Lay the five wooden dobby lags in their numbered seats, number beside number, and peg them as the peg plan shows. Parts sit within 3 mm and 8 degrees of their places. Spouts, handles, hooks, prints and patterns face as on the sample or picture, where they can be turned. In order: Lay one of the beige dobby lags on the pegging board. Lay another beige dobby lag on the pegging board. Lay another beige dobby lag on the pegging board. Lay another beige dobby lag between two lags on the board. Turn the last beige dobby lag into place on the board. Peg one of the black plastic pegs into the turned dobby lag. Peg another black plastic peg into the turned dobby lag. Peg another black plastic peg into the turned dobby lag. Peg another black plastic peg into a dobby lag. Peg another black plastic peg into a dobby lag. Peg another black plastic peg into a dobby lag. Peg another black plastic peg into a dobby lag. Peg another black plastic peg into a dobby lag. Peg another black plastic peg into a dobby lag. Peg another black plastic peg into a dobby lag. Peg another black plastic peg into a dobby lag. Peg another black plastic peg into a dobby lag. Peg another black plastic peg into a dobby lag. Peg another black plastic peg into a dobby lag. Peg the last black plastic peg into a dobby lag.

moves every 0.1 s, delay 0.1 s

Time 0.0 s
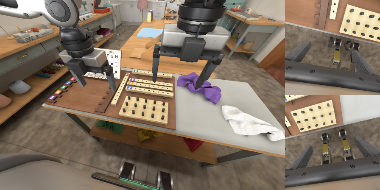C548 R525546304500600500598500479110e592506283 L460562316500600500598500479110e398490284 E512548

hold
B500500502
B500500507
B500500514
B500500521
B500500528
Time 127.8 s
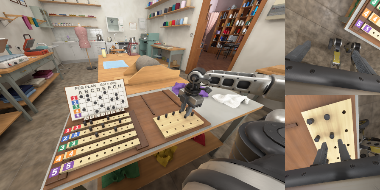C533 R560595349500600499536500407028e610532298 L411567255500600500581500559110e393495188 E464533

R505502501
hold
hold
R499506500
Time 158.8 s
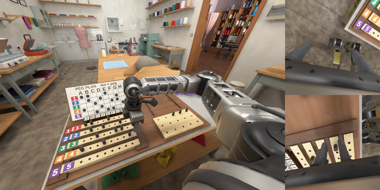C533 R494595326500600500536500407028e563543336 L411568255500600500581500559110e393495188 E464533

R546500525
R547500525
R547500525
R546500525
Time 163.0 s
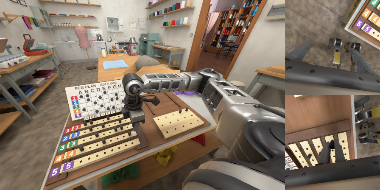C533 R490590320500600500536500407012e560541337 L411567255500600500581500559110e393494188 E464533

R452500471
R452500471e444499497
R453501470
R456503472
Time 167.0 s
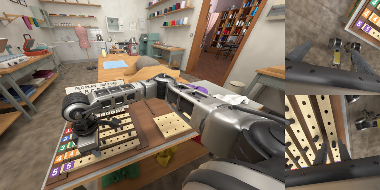C533 R460595301500600500536500407028e521545335 L412568255500600500581500559110e393495188 E464533

R545497527
R546500528
R547501528500500500500
R547501527
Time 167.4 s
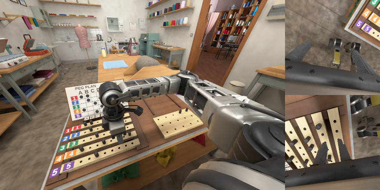C533 R480594313500600500536500407028e544543338 L411568255500600500581500559110e393495188 E464533

R546500528
R546500528
R547500528
R547500528
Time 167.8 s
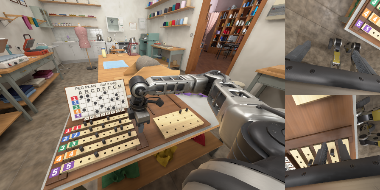C533 R500594325500600500536500407028e569542335 L411568255500600500581500559110e393495188 E464533

R546500527
R546501527
R547500528
R547500529
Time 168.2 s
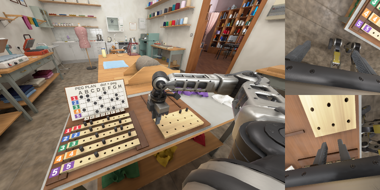C533 R520594337500600500536500407028e589539324 L411568255500600500581500559110e393495188 E464533

R547500528
R546500528
R546500528
R546500527
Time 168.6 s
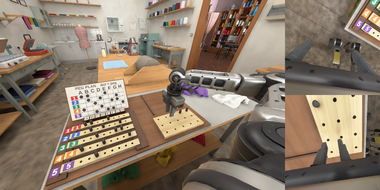C533 R540594349500600500536500407028e601536313 L411568255500600500581500559110e393495188 E464533

R544501526
R534504520
R523507514e504501496
R511506507e502502499
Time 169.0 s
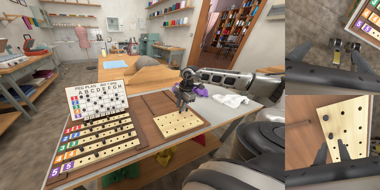C533 R557595358500600499536500407028e606534306 L411568255500600500581500559110e393495188 E464533

Re501501499
hold
hold
hold
hold
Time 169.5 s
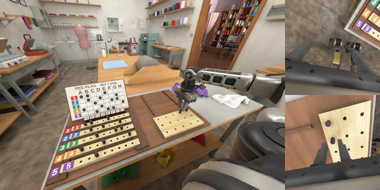C533 R559596360500600500536500407028e606534306 L411567255500600500581500559110e393495188 E464533

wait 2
R499506499
R499513499
R500516499
R501514500
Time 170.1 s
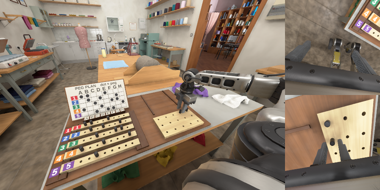C533 R558599359500600500536500407028e606534306 L411567255500600500581500559110e393495188 E464533

R500508500
R500503500
hold
R500500500500500500472
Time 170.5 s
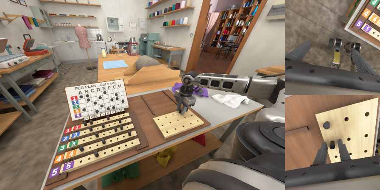C533 R558602359500600500536500407028e606534307 L411567255500600500581500559110e393495188 E464533

hold
hold
hold
R500498500
R500489500
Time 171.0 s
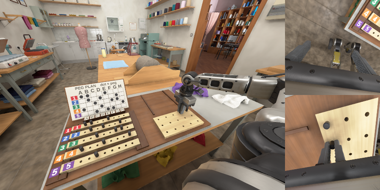C533 R558602359500600500536500407012e606534307 L411567255500600500581500559110e393495188 E464533

R498479499
R488474492
R476475485
R464484478
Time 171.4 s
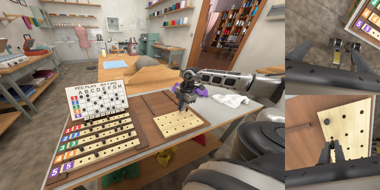C533 R556595358500600500536500407012e606534306 L411567255500600500581500559110e393495188 E464533

R456494473
R453500471
R452501470
R453501470
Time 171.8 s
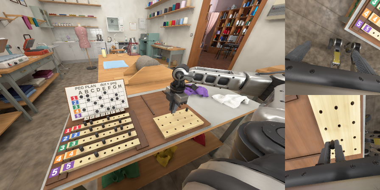C533 R539590347501600500536500407012e602536312 L411567255500600500581500559110e393494188 E464533

R453500470e473504527
R453500471e466502529
R453500471
R453500471
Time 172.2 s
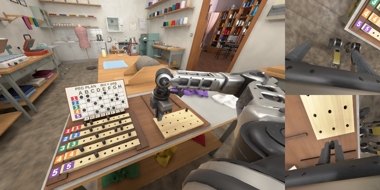C533 R518591335500600500536500407012e589538324 L411568255500600500581500559110e393495188 E464533

R453500471
R453500470
R453500470
R453500471
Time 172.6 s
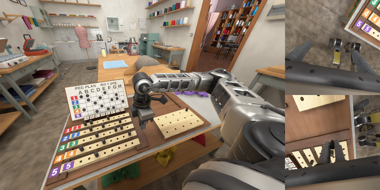C533 R498591322501600500536500407012e568540335 L411567255500600500581500559110e393494188 E464533

R453500471
R453501471e440499503
R456503473e447501499
R470510481e465505497
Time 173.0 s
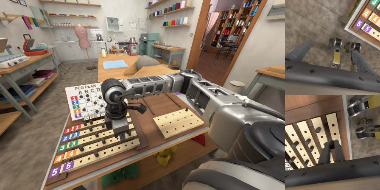C533 R478591309501600500536500407012e543542339 L411567255500600500581500559110e393494188 E464533

R485517490
R495513497
hold
hold
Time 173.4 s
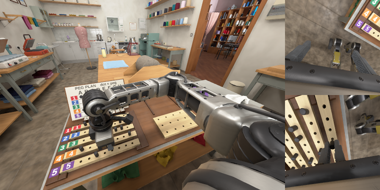C533 R469596304500600500535500406012e532544337 L411567255500600500581500559110e393494188 E464533

hold
hold
hold
R501500500
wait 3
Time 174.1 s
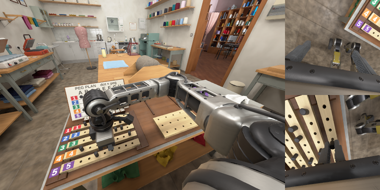C533 R469596304500600500536500407012e533544338 L411567255500600500581500559110e393495188 E464533

R500504500
R500508500
R499510500
R499509500
R500510500
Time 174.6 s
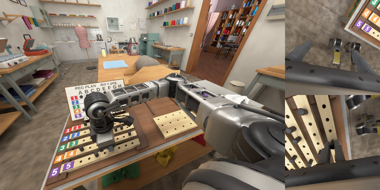C533 R469599304500600500536500407012e533546337 L411567255500600500581500559110e393495188 E464533

R500512500
R501513500
R501513500
R501511500
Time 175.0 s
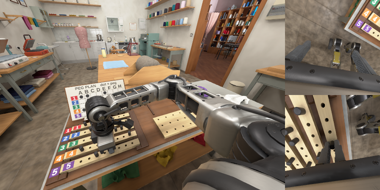C533 R469602304500600500536500407012e533547337 L411567255500600500581500559110e393495188 E464533

hold
hold
R501505500
R501502500500500499516
R501501500
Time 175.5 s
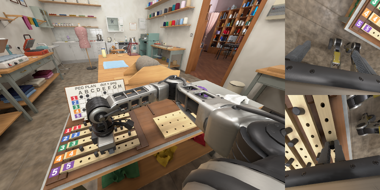C533 R469602304500600500536500407012e533548337 L411567255500600500581500559110e393495188 E464533

hold
hold
R500498500
R500490500
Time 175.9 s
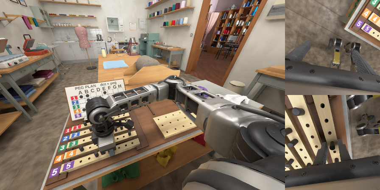C533 R469602304500600500536500407028e533548337 L411567255500600500581500559110e393495188 E464533

R502481502
R515479509
R530483518
R540491525
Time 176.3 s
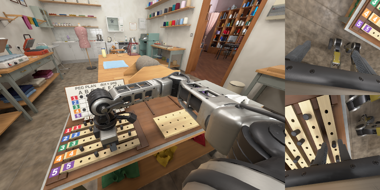C533 R474595306500600500536500407028e536544338 L412567255500600500581500559110e393495188 E464533

R544497527
R546500527
R546500527
R546500527
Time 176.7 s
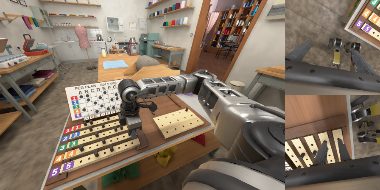C533 R493593318500600500536500407028e559542337 L411567255500600500581500559110e393495188 E464533

R546501527
R546501527500500500500
R546500528
R546500528
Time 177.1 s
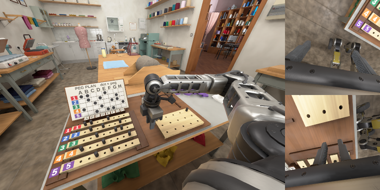C533 R513594329500600500536500407028e582540328 L411567255500600500581500559110e393495188 E464533

R545500528
R545500528
R546500527
R546500527
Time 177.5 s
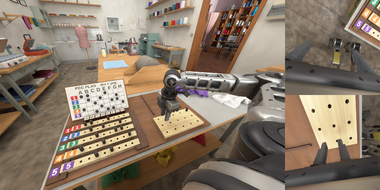C533 R532594342500600500536500407028e598537316 L411567255500600500581500559110e393495188 E464533

R546500528
R545500528
R545500527
R545500527
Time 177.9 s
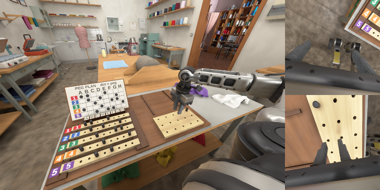C533 R552594353500600500536500407028e606534307 L411567255500600500581500559110e393495188 E464533

R543501526e505501493
R534504520e503502497
R522506513e501502499
R510505507
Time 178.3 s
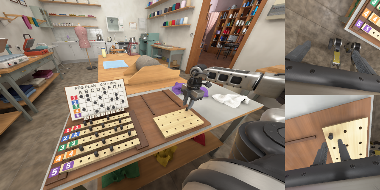C533 R569594363500600500536500407028e608534303 L411567255500600500581500559110e393495188 E464533

hold
R500500500
hold
R500501500
R500506500
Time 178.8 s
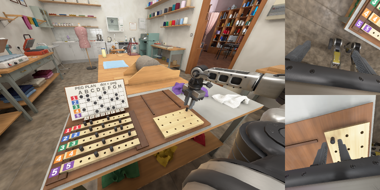C533 R570595364500600500536500407028e608534303 L411567255500600500581500559110e393494188 E464533

R500512500
R500515500
R500515499
R500509499
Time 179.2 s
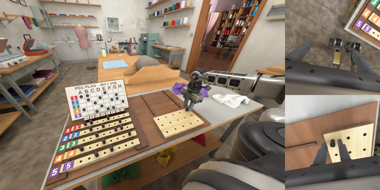C533 R570601364500600500536500407028e608534304 L411567255500600500581500559110e393494188 E464533

hold
hold
R501500500500500500472
hold
hold
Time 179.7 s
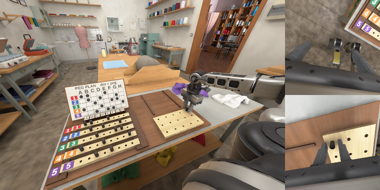C533 R570602364500600500536500407021e608534304 L411567255500600500581500559110e393494188 E464533

hold
R500498500
R500490500
R498480499
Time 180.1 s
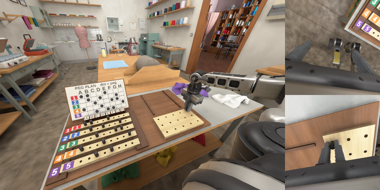C533 R570601364500600500536500407012e608534303 L411567255500600500581500559110e393494188 E464533

R489474494
R478474488
R467483480
R459494475
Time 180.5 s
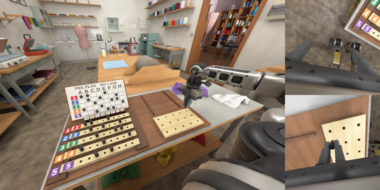C533 R564591360500600500536500407012e608533303 L411567255500600500581500559110e393494188 E464533

R455500472
R454501472
R455500472
R455500472
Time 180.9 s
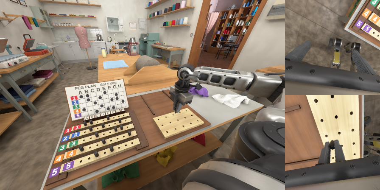C533 R545590348501600500536500407012e605534307 L411567255500600500581500559110e393494188 E464533

R455500473
R455500473
R455500472e472504528
R455500472e466502529
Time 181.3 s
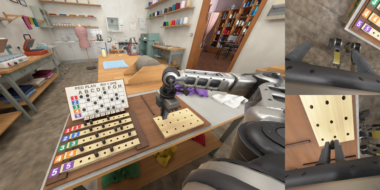C533 R525590336500600500536500407012e597537317 L411567255500600500581500559110e393495188 E464533

R455500473
R455501473
R455500472
R455500472
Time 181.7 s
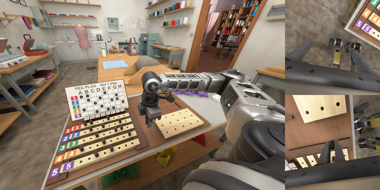C533 R506591325500600500536500407012e580539330 L411568255500600500581500559110e393495188 E464533

R455500472e446503518
R455500473e443502513
R456501473e443502508
R459504475
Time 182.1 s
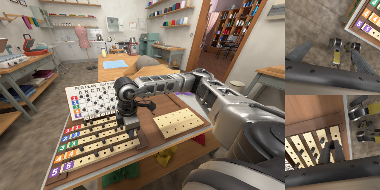C533 R486591313500600500536500407012e556541338 L411567255500600500581500559110e393495188 E464533

R472511483
R487516492
R496512497
hold
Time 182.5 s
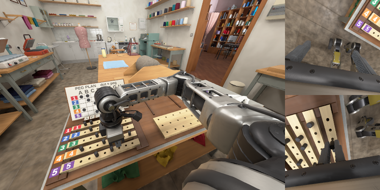C533 R476596306500600500536500407012e541544338 L411567255500600500581500559110e393494188 E464533

hold
R501500501
R501501501
R500505500
R500508500
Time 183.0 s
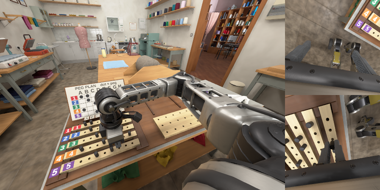C533 R476596306500600500536500407012e541545338 L411567255500600500581500559110e393495188 E464533

R500509501
R500509501
R500509500
R501512500
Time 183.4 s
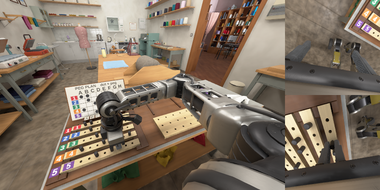C533 R476599307500600500536500407012e541546338 L411567255500600500581500559110e393495188 E464533

R501513500
R501514500
hold
R501509500
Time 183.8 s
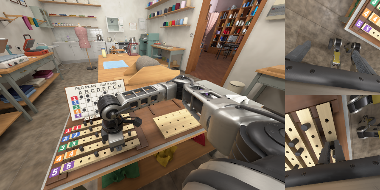C533 R476602307499600501536501407012e541548338 L411568255500600500581500559110e393495188 E464533

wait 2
R501505500
R501502500499500499510
hold
R501501500
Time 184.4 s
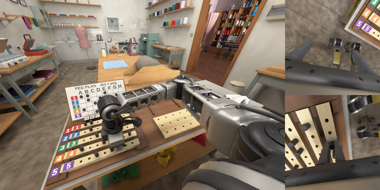C533 R476602306500600500536500407016e541548338 L411568255500600500581500559110e393495188 E464533

hold
R500498500
R500494500
R500488500
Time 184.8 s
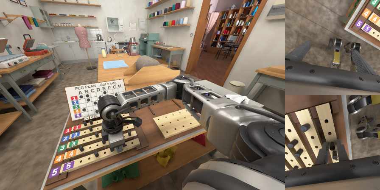C533 R476602306500600500536500407022e541548338 L411567255500600500581500559110e393495188 E464533

R500486500
R500487500
R499492500
R500497500
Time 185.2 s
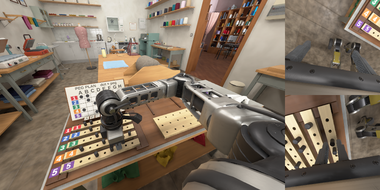C533 R476597306500600500536500407022e541545338 L411567255500600500581500559110e393495188 E464533

R500500500
R500500500500500500478
hold
hold
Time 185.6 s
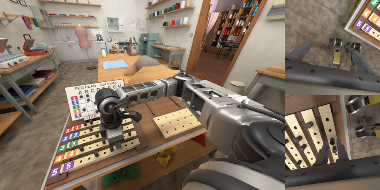C533 R476596306500600500536500407021e541545338 L411567255500600500581500559110e393495188 E464533

hold
R500501500
R500505500
R500509500
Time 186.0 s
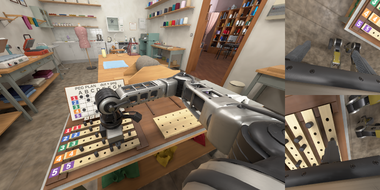C533 R476597306500600500536500407000e541545338 L411567255500600500581500559110e393495188 E464533

R500511500
R500512500
R500513500
hold
hold
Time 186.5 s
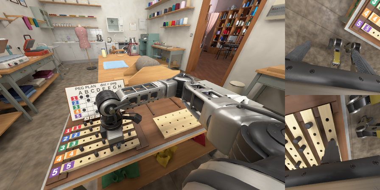C533 R476598307500600500536500407000e541546339 L411568256500600500581500559110e393495188 E464533

R500508500
R500501500
R501491500
R504479502
R515469508
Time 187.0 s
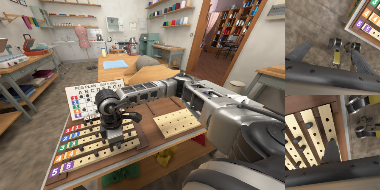C533 R476596306500600500536499407000e541545338 L412567255500600500581500559110e393494188 E464533

R527466515500500500540
R538471520500500500540
R544478523500500500540
R546482524500500500540
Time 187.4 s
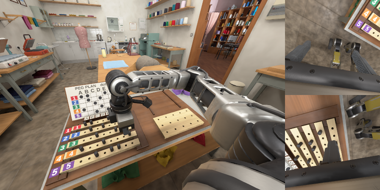C533 R487583312500600500536500407000e553539338 L411567255500600500581500559110e393495188 E464533

R544483523500500500540e551490485
R535486519500500499540e540492485
R525490514500500499540e527494488
R513496507500500499530e514499494
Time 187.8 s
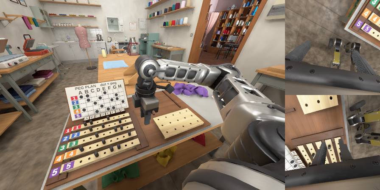C533 R505576322500600500536500407040e575535332 L411567255500600500581500559110e393495188 E464533

R504499502
hold
hold
hold
